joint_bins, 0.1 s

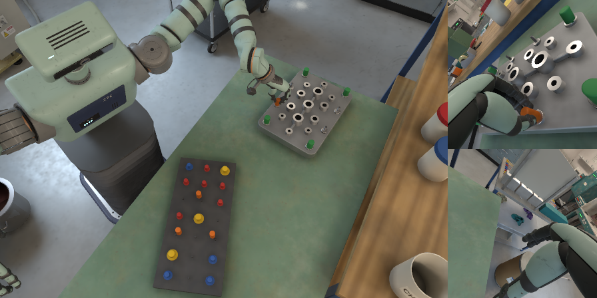R joints 156 95 -93 103 -123 117 -169, 508 -324 334, 0 0 -100, 98 -21 0, 81, tips 13 -10 103, 18 89 104, 3 90 105. L joints 86 122 -75 128 86 -80 107, 460 490 62, -1 7 -100, -71 -70 -4, 6, tips 13 -30 104, 20 -49 105, 6 -49 104. Torso joints 100. Base. Camera 845 -125 908, -37 35 -86, 68 74 1

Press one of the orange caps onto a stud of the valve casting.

128 128 128 128 128 128 128 255 128 128 128 128 128 128 128 128 128 127 127 127 128 125 130 129 0 128 128 128 128 128 128 128 128 128 128 128 128 128
